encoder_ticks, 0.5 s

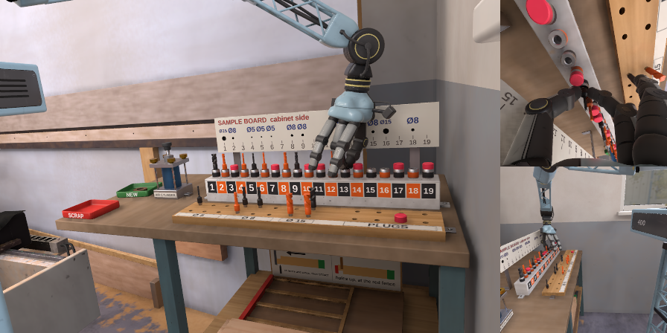R joints 36 72 -41 69 54 66 135, 531 -653 114, 6 17 -98, -76 65 6, 8, tips 0 -16 175, 30 97 176, 0 15 178, -30 95 176. Torso joints 677. Base. Camera -398 -556 311, 97 16 -20, 14 -98 -10
2459,2868,1583,2830,2661,2794,3582,8,0,-16,175,30,97,176,0,15,178,-30,95,176,677,0,0,2048

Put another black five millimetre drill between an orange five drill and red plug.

2456,2854,1580,2836,2655,2801,3584,20,0,-24,175,30,103,172,0,23,178,-30,101,173,678,0,0,2048
